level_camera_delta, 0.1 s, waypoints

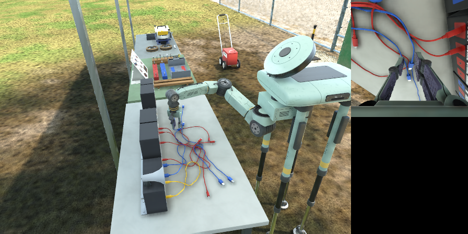R -57 903 1332, 4 99 13, -95 0 32, 26. Base. Camera 1808, -4 53 85, 100 7 0

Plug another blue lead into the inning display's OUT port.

R501513521501510500500 B500500500
